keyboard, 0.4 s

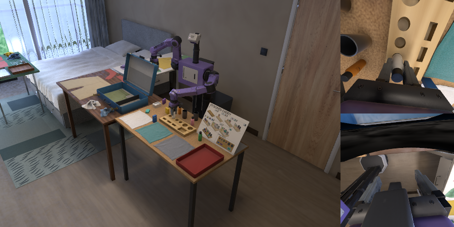R -173 1095 2841, 0 100 0, -72 0 69, 94. L 43 1301 2198, 0 100 0, -77 0 -64, 31. Base. Camera 2207, 0 51 86, 100 -1 0

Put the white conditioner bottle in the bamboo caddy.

L> f10 w1 x2
